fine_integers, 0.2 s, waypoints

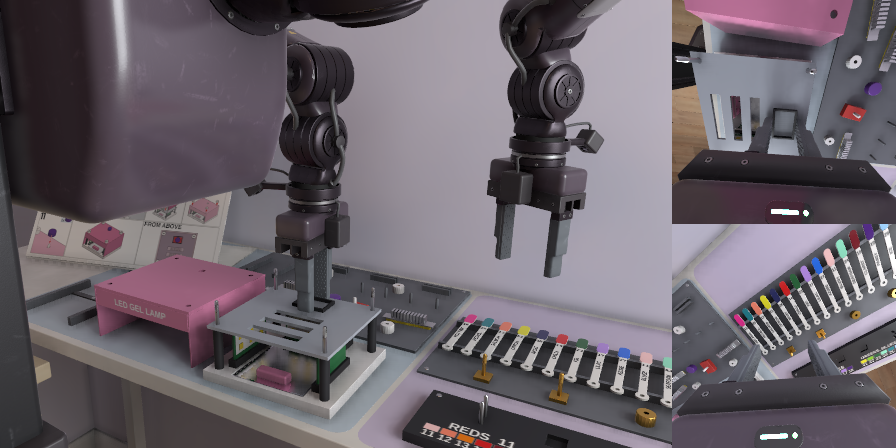R 475 -238 142, 0 1 -100, -41 -91 -1, 67. L 338 -3 80, 0 0 -100, 99 10 0, 33. Base. Camera -236 -415 375, 81 53 -27, 55 -83 1
47513,-23818,14197,-30647,6630,-31,6712,33826,-334,8050,-21065,-23307,49,3289,0,0,0

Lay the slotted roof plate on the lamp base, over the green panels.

47509,-23829,14198,-30640,6628,-31,6712,33835,-318,8079,-21037,-23329,66,4789,-7,-7,3
